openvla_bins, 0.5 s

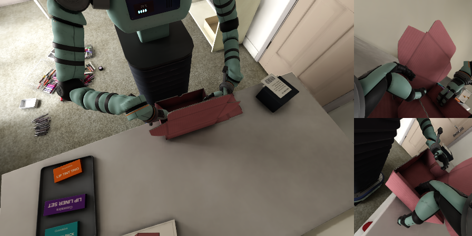R -74 17 687, -19 46 87, 93 -21 31, 62, tips 13 2 104, 18 77 105, 3 77 105. L 130 -58 686, -94 35 -5, -32 -80 50, 37, tips 22 -20 104, 18 -70 105, 7 -68 105. Base. Camera 1473, 0 -40 -91

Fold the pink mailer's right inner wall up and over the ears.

128 135 143 124 118 132 191 128 128 128 128 128 128 129 128 128 129 127 128 128 128 128 160 128 128 128 128 128 128 128 128 128 128 128 128
